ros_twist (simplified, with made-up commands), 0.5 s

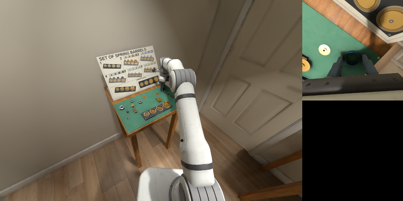R 763 104 23, 0 0 -100, 97 -25 0, 49. Base. Camera 6 155 595, 72 5 -70, 6 -100 0

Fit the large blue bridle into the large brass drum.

twist: {linear: {x: 0.001, y: 0.000, z: -0.002}, angular: {x: 0.00, y: -0.01, z: 0.00}}
gripper: {position: 0.036}
cmd_vel: {linear: {x: 0.000, y: 0.000}, angular: {z: 0.000}}
